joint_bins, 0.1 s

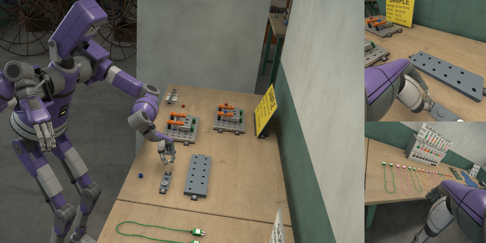R joints 137 93 -70 124 -97 101 -132, 375 -407 318, 0 0 -100, 92 -38 0, 96, tips 15 -12 123, 21 106 124, 4 106 125, -13 107 122. L joints 93 17 -76 91 27 -101 146, 609 25 65, 45 -31 -84, -36 -92 15, 11, tips 15 -28 124, 15 -63 125, 7 -44 68, -10 -41 61. Torso joints 426. Base. Camera 1193 -1091 954, -38 79 -48, 88 47 7

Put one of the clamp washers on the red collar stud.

128 128 128 128 128 128 128 255 128 128 128 128 128 128 128 128 128 128 128 128 132 139 127 139 136 123 116 0 128 128 128 128 128 128 128 128 128 128 128 128 128 128 128 128
